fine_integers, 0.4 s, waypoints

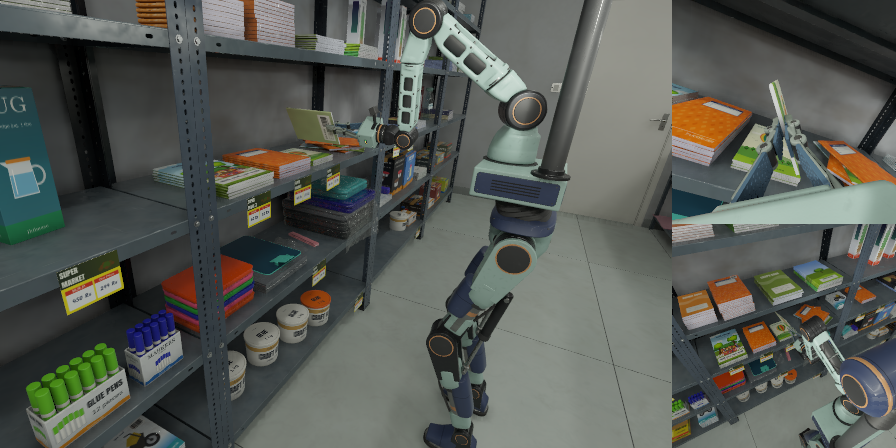R 637 13 1082, 100 5 1, 4 -82 58, 5. Base. Camera -66 1200 1263, 45 -81 -38, -86 -51 5
63659,1262,108156,18603,6445,19141,484,0,0,0

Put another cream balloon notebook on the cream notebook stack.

63682,1318,108113,12783,11656,13466,0,-20,47,1
